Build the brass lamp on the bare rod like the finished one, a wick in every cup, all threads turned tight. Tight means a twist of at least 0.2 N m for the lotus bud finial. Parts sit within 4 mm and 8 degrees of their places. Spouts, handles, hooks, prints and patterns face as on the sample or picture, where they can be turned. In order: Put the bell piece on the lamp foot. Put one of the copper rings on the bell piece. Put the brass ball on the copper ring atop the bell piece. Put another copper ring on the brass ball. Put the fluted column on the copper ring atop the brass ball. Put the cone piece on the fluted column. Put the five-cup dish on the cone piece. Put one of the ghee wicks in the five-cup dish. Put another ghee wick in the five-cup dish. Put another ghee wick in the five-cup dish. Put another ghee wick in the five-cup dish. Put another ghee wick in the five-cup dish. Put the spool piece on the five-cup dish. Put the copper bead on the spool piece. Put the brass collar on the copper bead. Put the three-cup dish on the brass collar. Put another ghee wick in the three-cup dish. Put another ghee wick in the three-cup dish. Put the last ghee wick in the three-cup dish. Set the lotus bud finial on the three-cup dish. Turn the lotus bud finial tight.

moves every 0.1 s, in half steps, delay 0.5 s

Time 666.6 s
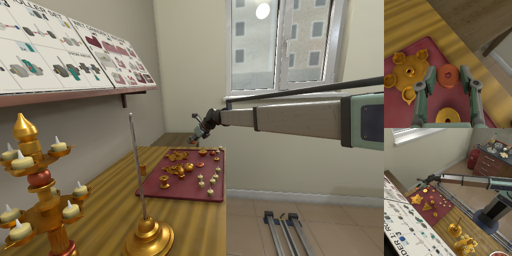C514 R491573487445567550567500574043e532531436

R473430373500478500500
R473428371500478500500
R473428371498476500500
R473428373498476500500
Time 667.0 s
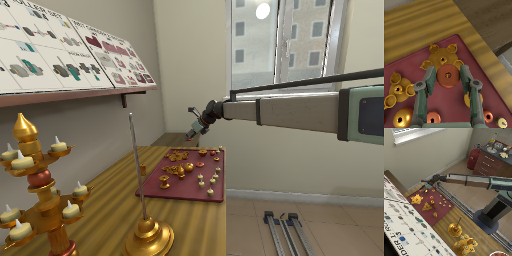C514 R487561466439567543557499582043e532521420

R473428373498476500500
R473428373500478500500
R473428371500478500500
R473430373500478502500
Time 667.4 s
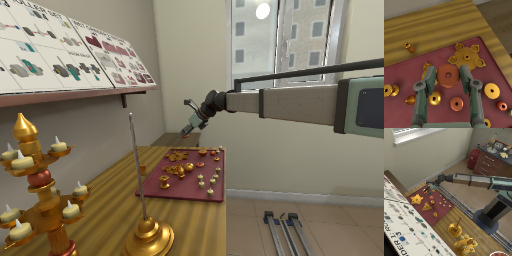C514 R483550446435567535547499588043e532511404

R473430373500476502500
R475428372500476502500
R473428371500476500500
R473428373500478500500
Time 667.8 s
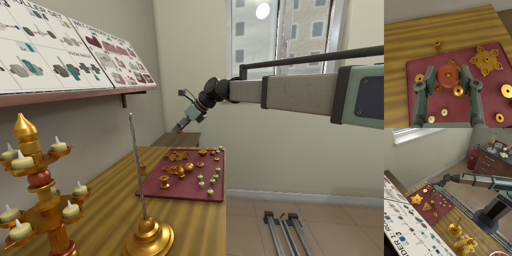C514 R478538425431567526535500594043e530501389

R473428373498478500500
R475428372498478500500
R475428372498476500500
R475430372500476500500
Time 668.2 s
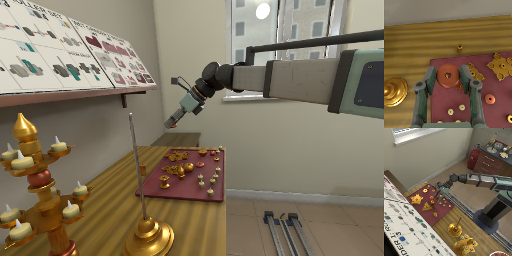C514 R474526404428567517523499597043e529491374

R473430373500476500500
R473430371500478502500
R474438375499480502500
R477452380498482500500
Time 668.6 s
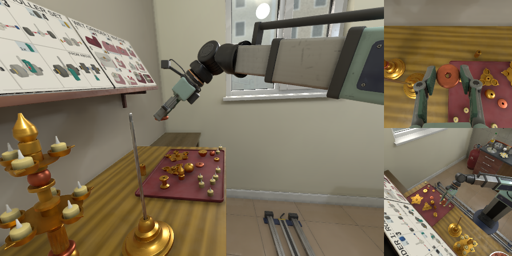C514 R470515383426567508511500599043e527481360

R478474394
R482496410500492500500
R487508437
R493512463
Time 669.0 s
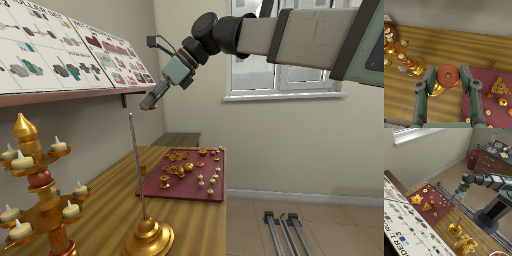C514 R466504363426567499498499600043e525472346

R496510483
hold
hold
hold
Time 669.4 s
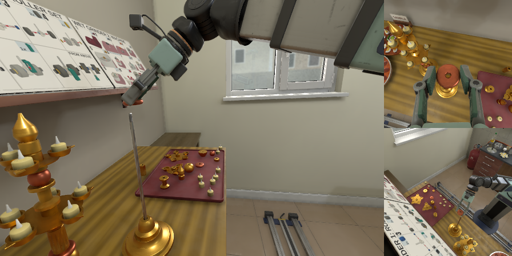C514 R463501347426567495493500600043e523471334

R502504500
R502508500
R502514500
R500518502
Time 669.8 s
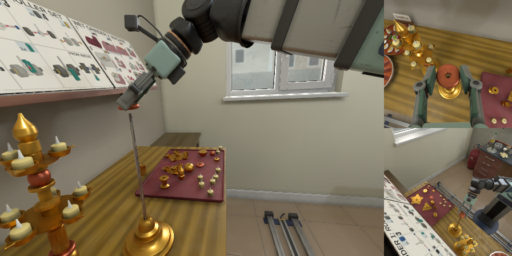C514 R462503345426567495492500600043e522472333

R500516502
R500512500
R502508500
hold
hold
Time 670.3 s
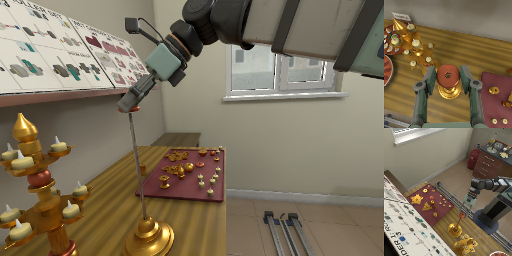C514 R462504345426567495492500600043e523473332

hold
hold
R500510500
R500524500
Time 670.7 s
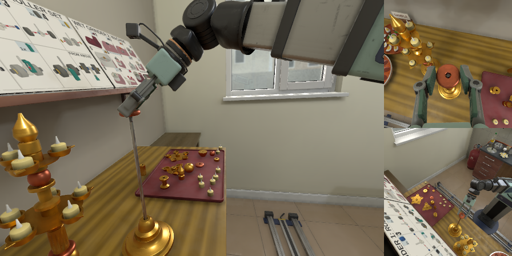C514 R462506345426567495492500600043e523475332

R500552500
R500576500
R500596500
R500604500
R502610500
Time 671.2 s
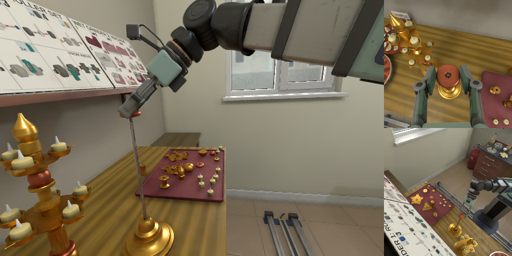C514 R462508345426567495492500600043e523476332

R502612500
R502612500
R502610500
R502610500
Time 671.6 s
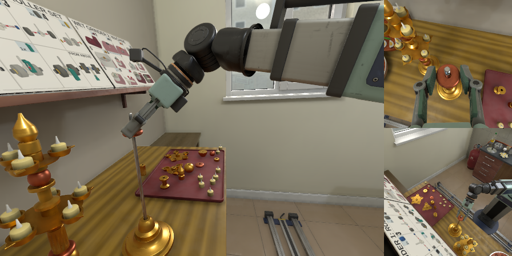C514 R462521345426567494492500600043e523488332

R500610500
R500612500
R500612500
R502604500
